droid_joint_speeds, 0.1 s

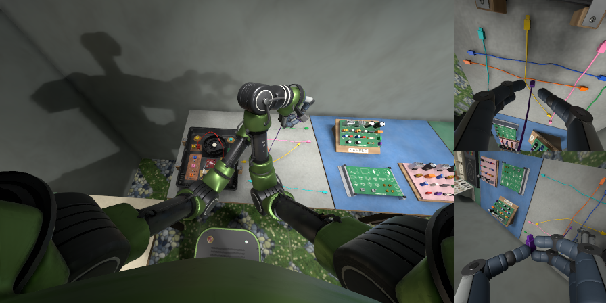R joints -26 27 126 -85 -103 -156, 511 -222 386, 21 -55 -81, -38 71 -59, 2, tips 0 -8 127, 12 14 131, -12 8 131. L joints -34 26 88 -8 -79 -136, 563 -146 119, -12 -32 -94, 99 5 -14, 27, tips 0 21 145, 12 -16 146, -12 -31 147. Torso joints 611. Base. Camera 103 4 802, 52 3 -85, 6 -100 0

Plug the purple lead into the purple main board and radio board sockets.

[0.05, -0.17, 0.08, 0.07, 0.04, 0.12, 1.00, 0.000, 0.000, 0.000, 0.000, 0.000, 0.000, 0.000, 0.000, 0.000, -0.03, 0.01, -0.02, -0.02, 0.01, 0.03, 0.79, 0.000, 0.000, 0.000, 0.000, 0.000, 0.000, 0.000, 0.000, 0.000, -0.001, 0.000, 0.000, 0.00]
